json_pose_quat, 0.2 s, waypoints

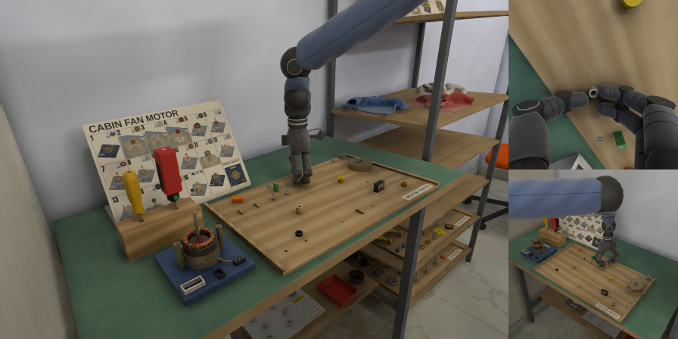R 880 -340 16, 0 0 -100, -87 50 0, 14, tips 0 -19 159, 15 18 160, -15 17 160. Base. Camera 193 267 445, 78 -50 -39, -56 -82 -7
{"arm": {"position": [0.880, -0.340, 0.016], "rotation": [0.000, -0.501, 0.865, 0.001], "gripper": 0.014, "thumb": [0.000, -0.019, 0.159], "index": [0.015, 0.018, 0.160], "middle": [-0.015, 0.017, 0.160]}, "base": [0.000, 0.000, 0.000]}

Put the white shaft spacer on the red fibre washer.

{"arm": {"position": [0.879, -0.341, 0.017], "gripper": 0.008, "thumb": [0.000, -0.015, 0.159], "index": [0.015, 0.015, 0.160], "middle": [-0.015, 0.013, 0.160]}}
